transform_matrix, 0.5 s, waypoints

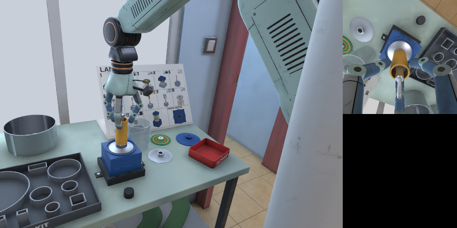R 501 174 186, -1 0 -100, -4 100 0, 42, tips 0 -29 147, 26 15 147, -25 14 147. Camera -107 358 503, 79 -46 -41, -46 -88 10
matrix: -0.999 -0.045 -0.005 0.501 -0.045 0.999 -0.001 0.174 0.005 -0.001 -1.000 0.186; gripper: 0.042; thumb: 0.000 -0.029 0.147; index: 0.026 0.015 0.147; middle: -0.025 0.014 0.147

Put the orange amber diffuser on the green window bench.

matrix: -0.999 -0.045 -0.002 0.501 -0.045 0.999 0.000 0.174 0.002 0.000 -1.000 0.182; gripper: 0.018; thumb: 0.000 -0.018 0.145; index: 0.016 0.009 0.144; middle: -0.015 0.009 0.144
